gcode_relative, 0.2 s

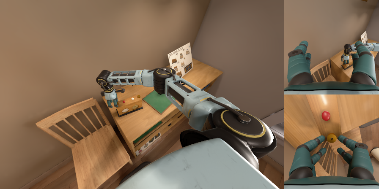R 556 -96 133, 0 0 -100, -92 38 0, 31, tips 19 -24 131, 19 24 131, -19 23 131, -19 -23 131. L 435 198 561, 79 -60 -14, -61 -79 -1, 112, tips 19 66 131, 19 -66 131, -19 -66 131, -19 66 131. Base. Head -33 48. Camera 119 -42 672, 55 -37 -75, -55 -83 0

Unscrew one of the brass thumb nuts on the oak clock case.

T1 G91 G1 X5.8 Y-5.5 Z0.4 A-0.1 B-0.2 C-23.4 S31.1
